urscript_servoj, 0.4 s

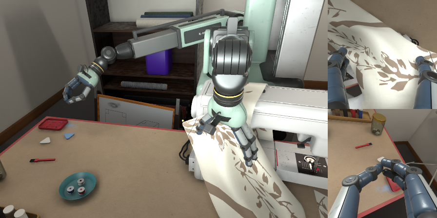R joints -37 84 187 37 -33 23, 641 370 146, 44 73 -52, 89 -31 32, 0, tips 0 -7 145, 12 5 145, -12 7 146. L joints 90 101 72 -1 -114 60, 43 601 193, -2 -22 -97, 87 -48 9, 126, tips 0 75 145, 12 -74 147, -12 -74 147. Torso joints 589. Camera 60 1096 573, 23 -84 -50, -97 -24 -4
servoj([-0.6393, 1.4624, 0.187, 0.6442, -0.5707, 0.4091]) # right
rq_move(255) # right
set_thumb([0.000, -0.007, 0.145]) # right
set_index([0.012, 0.005, 0.145]) # right
set_middle([-0.012, 0.007, 0.146]) # right
servoj([1.5756, 1.7613, 0.072, -0.0223, -1.9844, 1.0454]) # left
rq_move(0) # left
set_thumb([0.000, 0.075, 0.145]) # left
set_index([0.012, -0.074, 0.147]) # left
set_middle([-0.012, -0.074, 0.147]) # left
set_torso([0.589])

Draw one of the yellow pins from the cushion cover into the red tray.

servoj([-0.6603, 1.4088, 0.227, 0.0311, -0.4340, 1.1219]) # right
set_thumb([0.000, -0.004, 0.144]) # right
set_middle([-0.012, 0.004, 0.145]) # right
servoj([1.5750, 1.7614, 0.072, -0.0236, -1.9841, 1.0404]) # left
set_thumb([0.000, 0.077, 0.144]) # left
